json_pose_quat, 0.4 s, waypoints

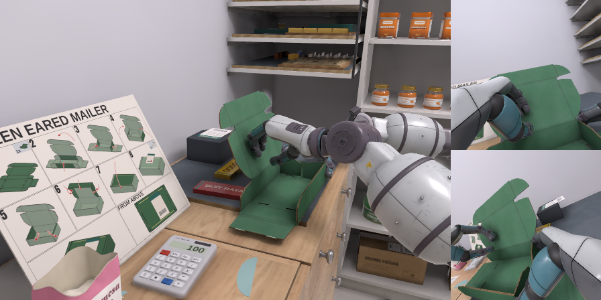R 636 -81 45, -1 90 -44, 100 1 0, 119, tips 22 -18 149, 30 136 149, 7 132 152. L 687 50 123, 54 -43 -73, -82 -4 -58, 22, tips 21 -36 153, 30 -80 155, 6 -77 153. Base. Camera 404 890 422, 41 -86 -31, -90 -43 1
{"right": {"position": [0.636, -0.081, 0.045], "rotation": [0.375, -0.598, -0.604, -0.370], "gripper": 0.119, "thumb": [0.022, -0.018, 0.149], "index": [0.030, 0.136, 0.149], "middle": [0.007, 0.132, 0.152]}, "left": {"position": [0.687, 0.050, 0.123], "rotation": [0.060, -0.623, 0.690, -0.364], "gripper": 0.022, "thumb": [0.021, -0.036, 0.153], "index": [0.030, -0.080, 0.155], "middle": [0.006, -0.077, 0.153]}, "base": [0.000, 0.000, 0.000]}

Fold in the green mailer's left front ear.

{"right": {"position": [0.634, -0.080, 0.043], "rotation": [0.375, -0.595, -0.607, -0.370], "gripper": 0.116, "thumb": [0.015, -0.005, 0.151], "index": [0.030, 0.116, 0.155], "middle": [0.007, 0.124, 0.154]}, "left": {"position": [0.655, 0.049, 0.130], "rotation": [0.061, -0.624, 0.689, -0.364], "gripper": 0.025, "middle": [0.005, -0.083, 0.156]}}
